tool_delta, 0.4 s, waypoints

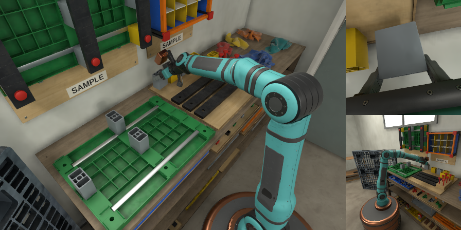R -70 679 1014, -62 62 47, -61 0 -80, 76. Camera 788, 0 70 72, 100 -1 0

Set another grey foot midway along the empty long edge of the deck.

R547616406461500470493
